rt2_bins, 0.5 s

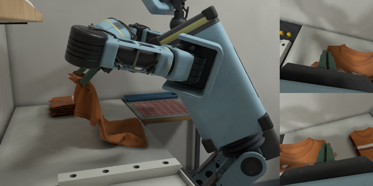R 537 33 1042, 61 35 -71, 49 -87 -1, 4. L 428 232 1048, 62 32 -71, 47 -88 1, 4. Base. Camera -9 1208 1251, 23 -95 -23, -97 -23 -1

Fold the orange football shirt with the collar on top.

0 132 131 122 128 128 127 255 134 131 123 128 127 125 255 128 128 128
